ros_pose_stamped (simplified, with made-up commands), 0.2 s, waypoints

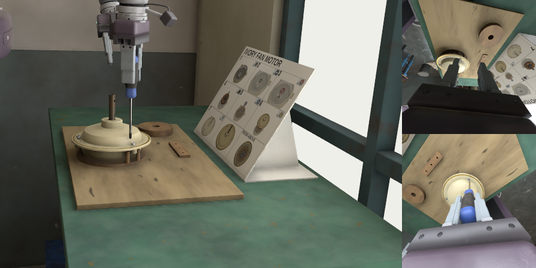R 400 -57 1034, 0 0 -100, -49 -87 0, 27. L 418 233 1029, 8 -44 -89, 100 0 9, 42. Base. Camera 199 -1208 1238, 29 92 -27, 96 -29 6
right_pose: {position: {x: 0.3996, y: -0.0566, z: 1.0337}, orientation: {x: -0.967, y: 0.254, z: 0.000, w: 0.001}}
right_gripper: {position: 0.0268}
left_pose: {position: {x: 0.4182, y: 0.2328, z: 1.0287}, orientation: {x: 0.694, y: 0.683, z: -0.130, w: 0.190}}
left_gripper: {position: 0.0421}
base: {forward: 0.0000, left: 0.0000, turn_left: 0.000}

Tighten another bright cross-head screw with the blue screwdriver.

right_pose: {position: {x: 0.4053, y: -0.0592, z: 1.0300}, orientation: {x: -0.965, y: 0.263, z: -0.003, w: 0.003}}
right_gripper: {position: 0.0000}
left_pose: {position: {x: 0.4181, y: 0.2327, z: 1.0288}, orientation: {x: 0.694, y: 0.683, z: -0.130, w: 0.190}}
